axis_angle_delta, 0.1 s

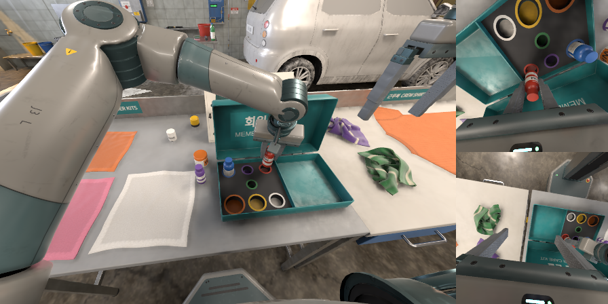R 410 -440 1161, 0 0 -100, 0 100 0, 128. L 498 -207 950, 29 -11 -95, 35 94 0, 35. Base. Head -7 45. Camera 135 -13 1350, 70 -8 -71, -12 -99 0

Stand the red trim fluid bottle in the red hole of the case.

right position: 0.0 0.0 0.0; rotation: -0.72 -0.69 -0.05 0.1
left position: 0.0 0.0 -0.6; rotation: 0.77 0.55 -0.33 0.1; gripper: 3.2
base: 0.0 0.0 0.0
